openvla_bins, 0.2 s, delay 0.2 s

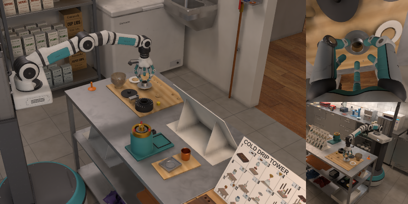R -56 -165 2612, -1 84 54, 56 -44 70, 64, tips 0 -40 146, 38 -13 146, 24 32 146, -23 32 146, -39 -13 146. Base. Camera 2146, 1 -84 -54

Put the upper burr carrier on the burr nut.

128 136 133 128 128 128 77 128 131 127 124 130 127 125 124 127 131 125 127 132 130 127 128 128 128
